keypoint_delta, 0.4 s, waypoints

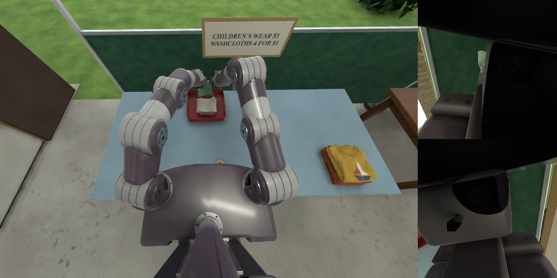R 36 655 699, -15 71 69, -2 -70 71, 2. L -54 655 698, 2 73 69, 2 68 -73, 3. Base. Camera 842, 0 91 42, 100 0 0

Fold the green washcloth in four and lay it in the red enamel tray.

R501530499499490510500495502 L500530499499489512500494504 B500500500
